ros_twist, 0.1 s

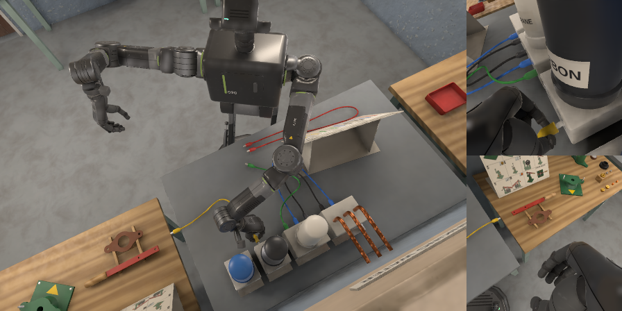R 277 -410 1202, -22 42 -88, 84 -38 -39, 28, tips 15 25 124, 21 69 125, 4 68 125, -12 69 122, -28 71 110. L 559 120 882, 33 11 -94, 55 -83 9, 2, tips 16 -35 124, 16 -58 125, 6 -45 62, -10 -44 55, -22 -42 50. Base. Camera 740 132 2089, -40 -13 -91, -17 98 -6

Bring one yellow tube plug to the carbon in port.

right_twist: {linear: {x: 0.000, y: 0.000, z: 0.000}, angular: {x: 0.00, y: 0.00, z: 0.00}}
right_gripper: {position: 0.028}
right_thumb: {thumb_x: 0.000, thumb_y: 0.000, thumb_z: 0.000}
right_index: {index_x: 0.000, index_y: 0.000, index_z: 0.000}
right_middle: {middle_x: 0.000, middle_y: 0.000, middle_z: 0.000}
right_ring: {ring_x: 0.000, ring_y: 0.000, ring_z: 0.000}
right_little: {little_x: 0.000, little_y: 0.000, little_z: 0.000}
left_twist: {linear: {x: 0.006, y: 0.001, z: 0.002}, angular: {x: 0.13, y: -0.23, z: 0.04}}
left_gripper: {position: 0.000}
left_thumb: {thumb_x: 0.000, thumb_y: 0.000, thumb_z: 0.000}
left_index: {index_x: 0.000, index_y: 0.000, index_z: 0.000}
left_middle: {middle_x: 0.000, middle_y: 0.000, middle_z: 0.000}
left_ring: {ring_x: 0.000, ring_y: 0.000, ring_z: 0.000}
left_little: {little_x: 0.000, little_y: 0.000, little_z: 0.000}
cmd_vel: {linear: {x: 0.000, y: 0.000}, angular: {z: 0.00}}
